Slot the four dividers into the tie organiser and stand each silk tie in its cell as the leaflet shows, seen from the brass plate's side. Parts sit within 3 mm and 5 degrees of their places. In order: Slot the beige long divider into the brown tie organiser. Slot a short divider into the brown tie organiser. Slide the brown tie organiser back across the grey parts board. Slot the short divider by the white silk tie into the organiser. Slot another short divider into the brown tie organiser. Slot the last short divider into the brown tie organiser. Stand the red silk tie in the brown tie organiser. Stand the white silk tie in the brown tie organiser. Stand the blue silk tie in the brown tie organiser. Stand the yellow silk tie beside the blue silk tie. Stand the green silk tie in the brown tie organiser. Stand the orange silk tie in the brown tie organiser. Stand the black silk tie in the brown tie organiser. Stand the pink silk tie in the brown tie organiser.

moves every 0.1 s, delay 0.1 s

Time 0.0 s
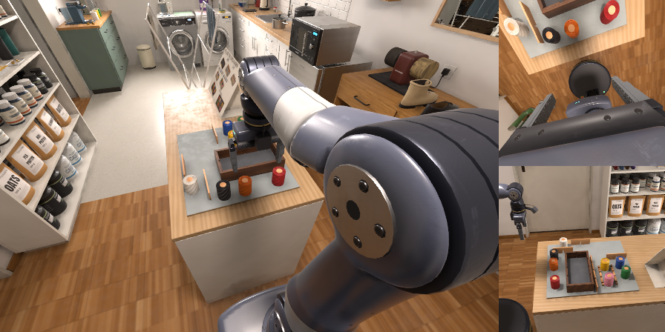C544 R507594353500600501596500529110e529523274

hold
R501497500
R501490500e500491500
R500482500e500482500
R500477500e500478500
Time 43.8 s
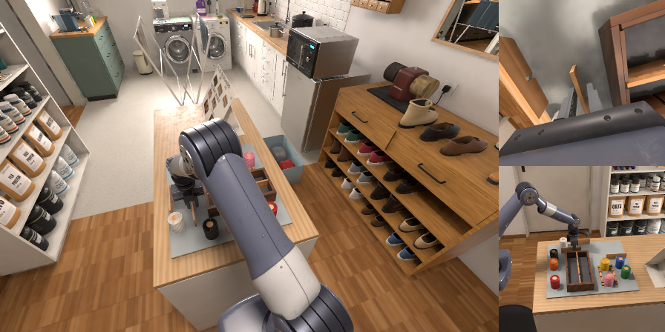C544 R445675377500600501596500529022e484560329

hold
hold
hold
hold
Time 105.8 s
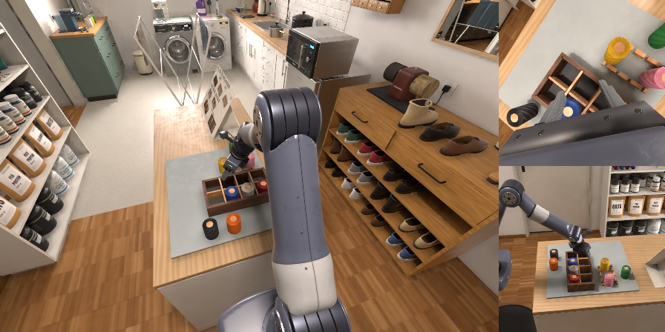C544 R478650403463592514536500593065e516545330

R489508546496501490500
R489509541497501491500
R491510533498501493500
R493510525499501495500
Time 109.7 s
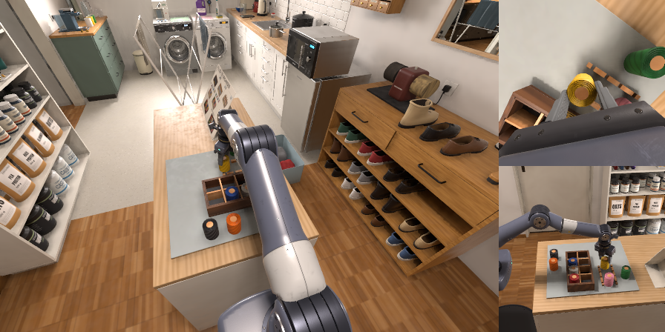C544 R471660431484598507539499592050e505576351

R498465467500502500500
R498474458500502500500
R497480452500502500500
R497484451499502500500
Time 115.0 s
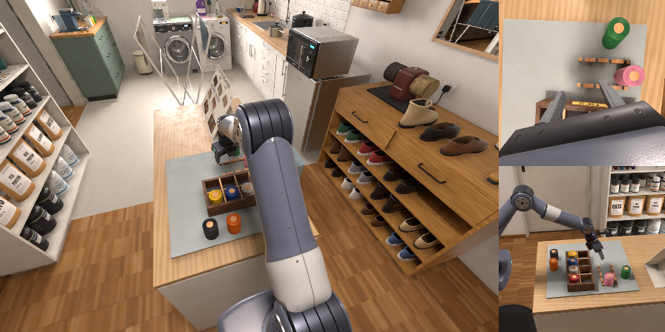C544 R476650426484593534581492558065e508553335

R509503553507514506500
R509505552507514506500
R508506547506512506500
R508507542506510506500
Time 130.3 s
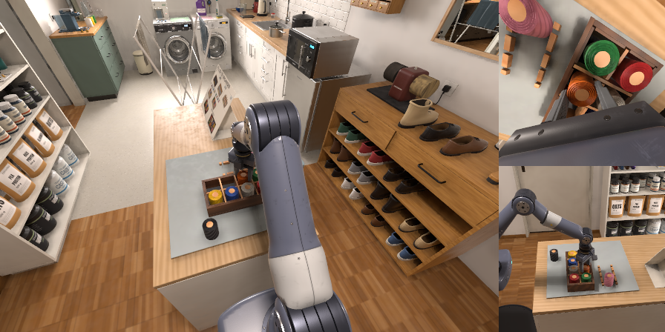C544 R495662405500600500588500452050e512555339

hold
hold
R501500499500500500515
hold
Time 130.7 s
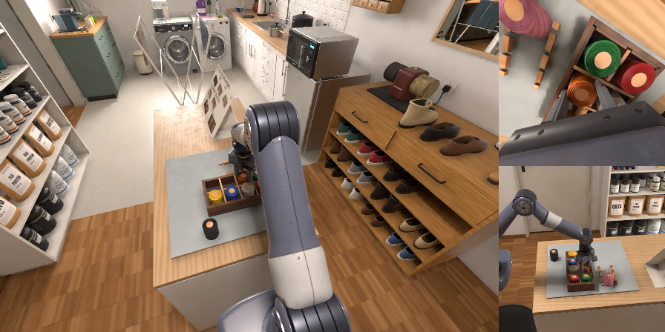C544 R495663405500600500588500452050e512556339

hold
hold
hold
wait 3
R500486499
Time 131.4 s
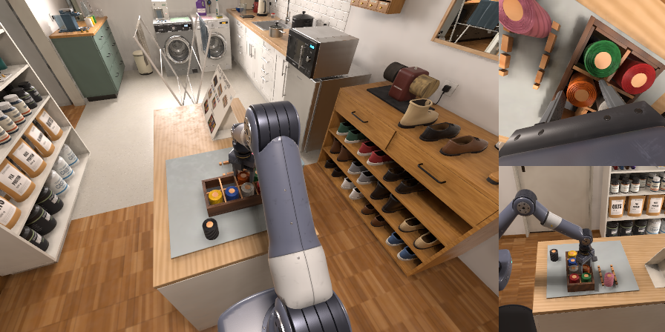C544 R496663405500600500588500452065e512556339

R499473497
R492470483501499500500
R484475467500498500500
R478483457500498500500
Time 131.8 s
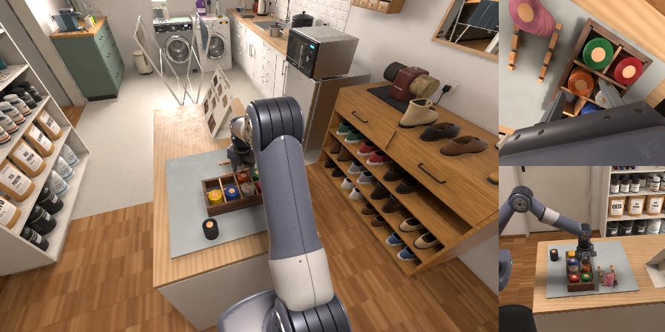C544 R494655402500600501588500453065e512550334

R476492452500498500500
R475498449500497500500
R476501450
R476503451499498500500
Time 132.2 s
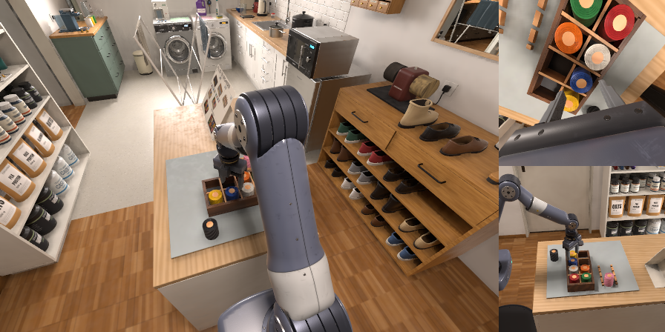C544 R483651382500600501590500456065e509540321

R477505453499498501500
R479507457500498501500
R481508460500498500500
R485509467499498500500
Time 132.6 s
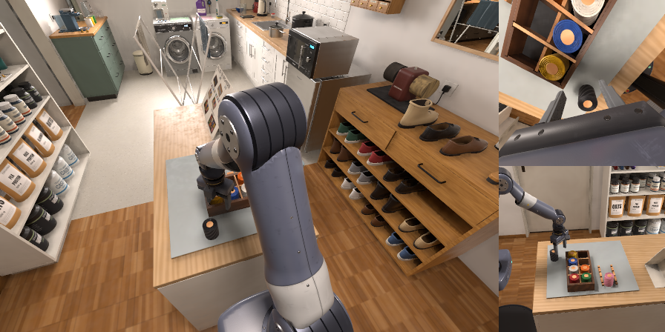C544 R473653362500600501591500459065e505536311

R489509475
R493509485
R497508492
R499505496
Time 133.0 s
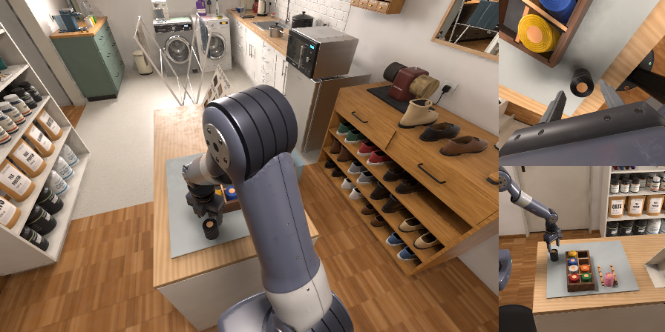C544 R468657350500600500592500460065e501535307

hold
hold
hold
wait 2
R501499501
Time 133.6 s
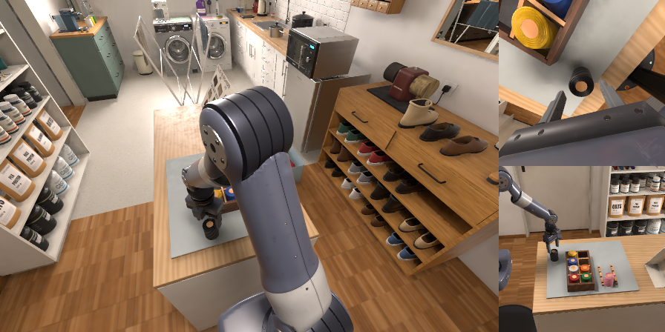C544 R467659349500600500592500460065e501536308

hold
R501500500
R501500500
hold
R501500500
R501506499
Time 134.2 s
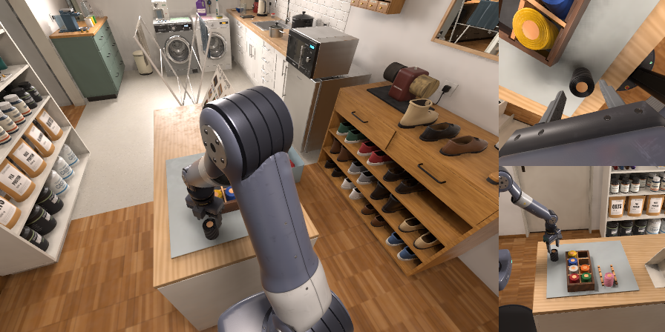C544 R467659350500600500592500460065e501536308

R500512499
R500513499
R501513499
R501510500
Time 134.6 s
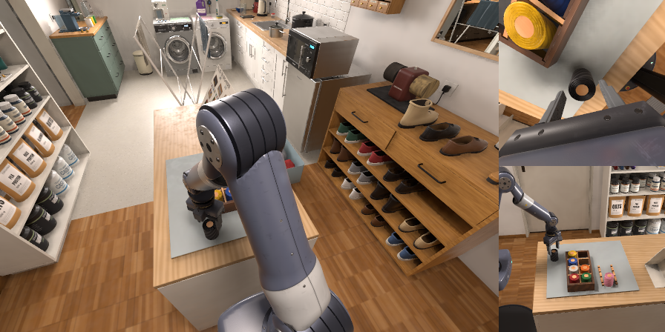C544 R467663350500600500592500460065e499538310

R501507500
R501504500
hold
hold
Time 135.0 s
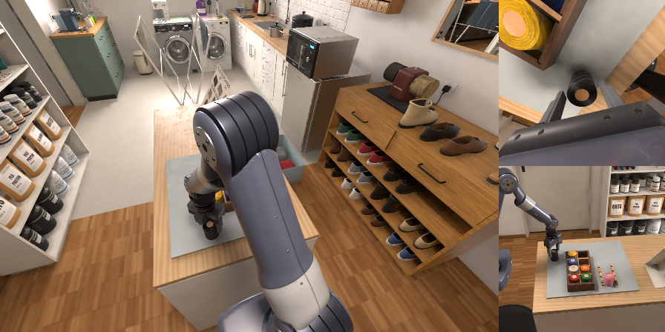C544 R467667350500600500592500460065e497539312

R501499499500500500478
hold
hold
hold
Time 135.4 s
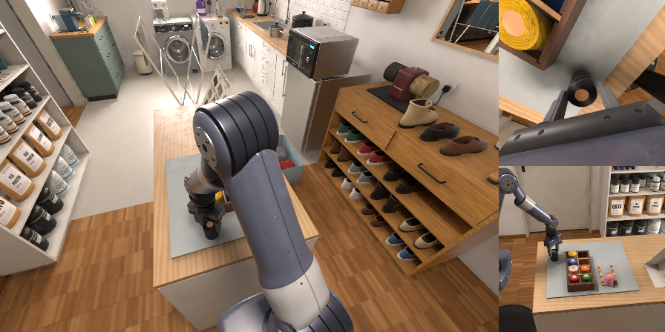C544 R467667350500600500592500460052e497539312

hold
hold
R501487500
R501473501500500500504
R502461505
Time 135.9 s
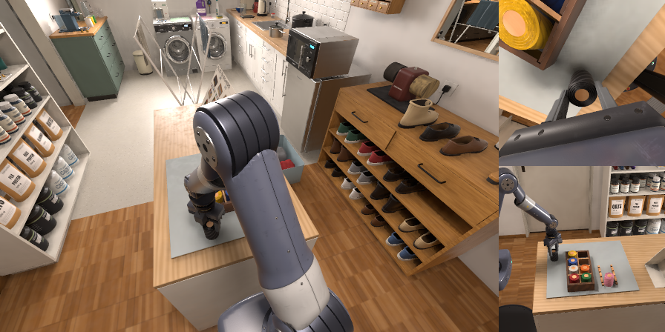C544 R467665350500600500592500460050e498538311

R504457513
R508462527500501500500
R511473540500503500500
R512481548500503500500
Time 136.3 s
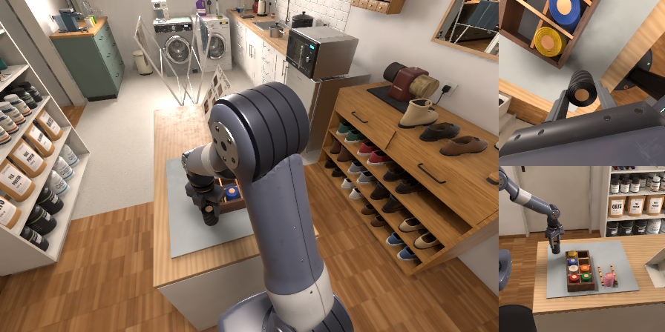C544 R469648356500600500592500460050e505533306

R513487550500502500500
R514492550501502500500
R514495551501503500500
R512499546
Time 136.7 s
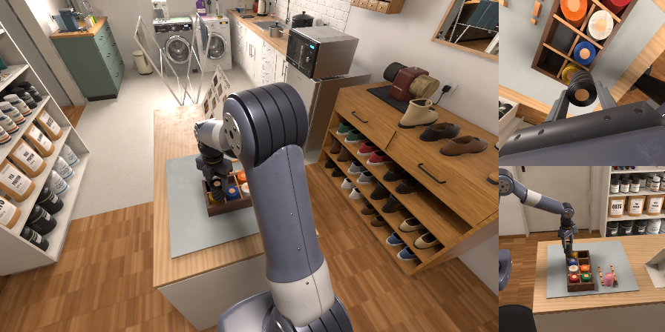C544 R474641378500600500590500456050e507538315

R511502541501502500500
R509504532501502500500
R507506524
R505507515
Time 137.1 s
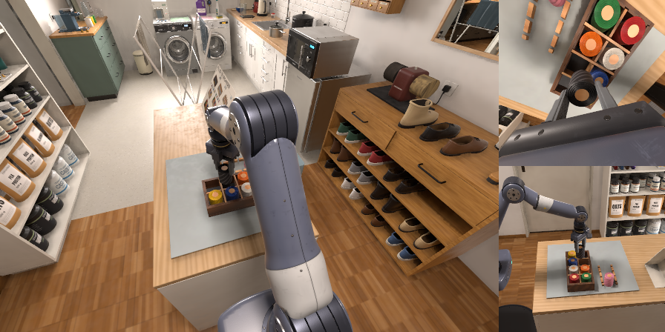C544 R478642396500600500588500453050e507545327

R503506507
R502503502
R501500500
hold
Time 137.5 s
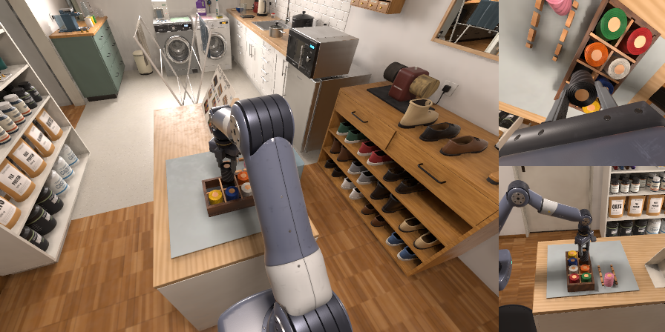C544 R480645401500600500588500453050e507548330

hold
hold
hold
hold
R501499498
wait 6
R500506499
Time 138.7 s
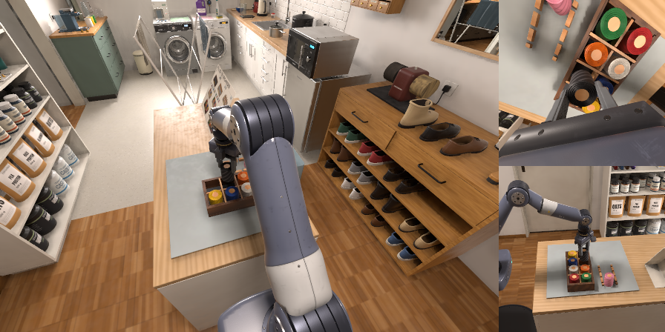C544 R480645400500600501588500453050e507548330

R500514499
R500519499
R501521499
R501521499
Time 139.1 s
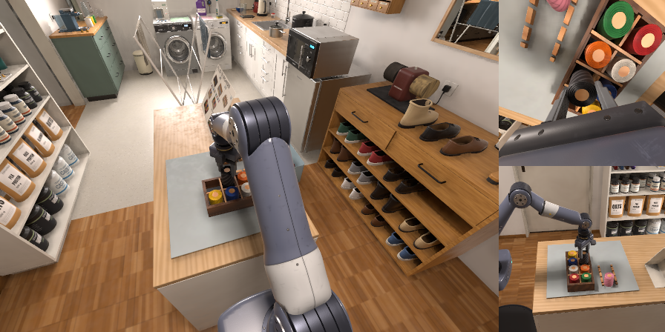C544 R479652400500600500588500453050e506550332

R501521499
R501517499
R501514499
R501510499
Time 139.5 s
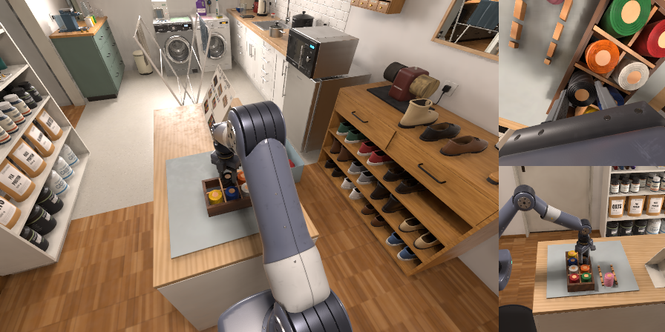C544 R479660400500600500588500453050e505554335

R501506499
R501503499
hold
hold
